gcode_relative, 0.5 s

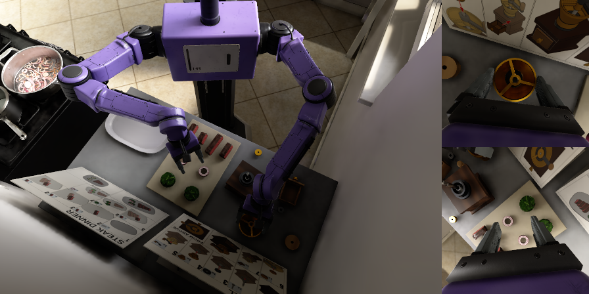R 502 -82 165, 30 17 -94, 50 -87 0, 64. L 696 123 50, 40 -17 -90, -40 -92 0, 87. Base. Camera 836 21 1074, -40 0 -92, 3 100 -1

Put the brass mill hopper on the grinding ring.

T2 G91 G1 X0.4 Y0.1 Z38.0 A0.0 B0.0 C0.0 S76.9
